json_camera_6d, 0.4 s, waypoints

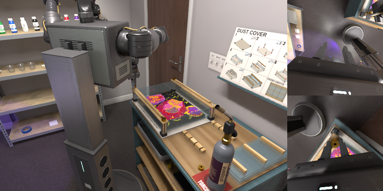R -73 -73 1405, 4 88 48, 28 -47 84, 25. L -341 -411 1366, 3 88 48, 44 42 -79, 50. Base. Camera 1588, -3 -88 -48
{"right": {"position": [-0.073, -0.073, 1.405], "rotation": [-0.959, -0.105, 0.264, 0.282, -0.467, 0.838], "gripper": 0.025}, "left": {"position": [-0.341, -0.411, 1.366], "rotation": [0.896, -0.239, 0.375, 0.443, 0.418, -0.793], "gripper": 0.050}, "base": [0.000, 0.000, 0.000]}

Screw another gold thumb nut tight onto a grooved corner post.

{"right": {"position": [-0.073, -0.069, 1.407], "rotation": [-0.958, -0.107, 0.266, 0.285, -0.466, 0.838], "gripper": 0.015}, "left": {"position": [-0.341, -0.411, 1.366], "rotation": [0.896, -0.239, 0.375, 0.443, 0.418, -0.793], "gripper": 0.050}, "base": [0.000, 0.000, 0.000]}
